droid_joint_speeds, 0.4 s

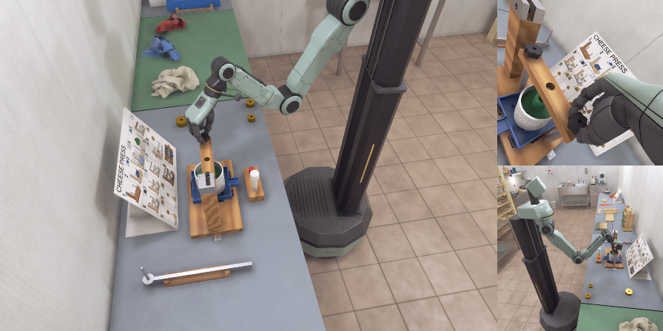R joints -22 26 111 9 -100 -10, 608 270 1060, 1 0 -100, 80 60 1, 7, tips 3 38 149, 37 74 151, 8 54 84, -13 50 74. Torso joints 698. Base. Camera 436 1217 1969, 1 -66 -75, -100 2 -3

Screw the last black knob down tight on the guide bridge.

[0.00, 0.00, 0.00, 0.00, 0.00, 0.00, 1.00, 0.024, -0.007, -0.004, -0.021, 0.009, 0.001, 0.000, 0.000, 0.000, 0.000, 0.000, 0.000, 0.000, 0.000, 0.000, 0.000]
